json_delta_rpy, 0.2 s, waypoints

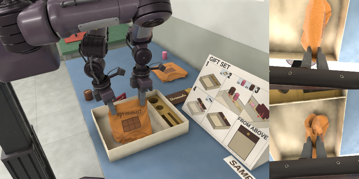R 406 -87 162, -10 -5 -99, -1 -100 5, 8. L 278 -87 163, 16 -5 -99, 0 -100 5, 10. Base. Camera 138 -791 706, 28 80 -54, 92 -38 -9

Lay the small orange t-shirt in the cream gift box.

{"right": {"position": {"x": 0.3, "y": 17.9, "z": -8.7}, "rotation": {"roll": -0.7, "pitch": -0.2, "yaw": 0.0}, "grip": 0.04}, "left": {"position": {"x": -1.0, "y": 17.7, "z": -8.6}, "rotation": {"roll": -1.1, "pitch": 0.3, "yaw": 0.0}, "grip": 0.05}, "base": {"forward": 0.0, "left": 0.1, "turn_left": 0.0}}
